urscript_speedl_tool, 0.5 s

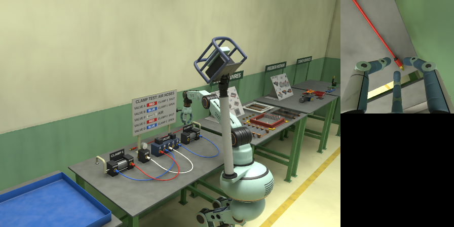R 158 875 2330, -4 100 8, 21 -7 97, 33, tips 0 -25 146, 21 12 147, -21 12 147. Base. Camera 932, 1 32 95, 100 -3 0

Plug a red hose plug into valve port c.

speedl(in_tool([-0.015, -0.020, 0.082, 0.07, -0.05, 0.00]), a=5)
rq_move(197)
set_thumb([0.000, 0.000, 0.000])
set_index([0.000, 0.000, 0.000])
set_middle([0.000, 0.000, 0.000])
set_base([0.000, 0.000, 0.000])
